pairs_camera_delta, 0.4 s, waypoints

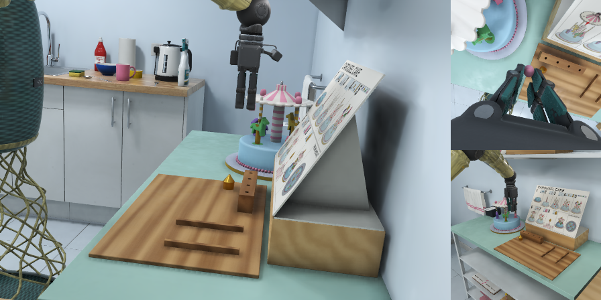R 54 -129 1221, -8 96 25, -8 25 -97, 18. Base. Camera 1244, 8 -96 -25

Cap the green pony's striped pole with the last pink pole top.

position x=+25 y=-45 z=+68 rotation rx=+1.7 ry=-16.9 rz=-4.1 grip=-18 | base forward=+0 left=+0 turn_left=+0.0
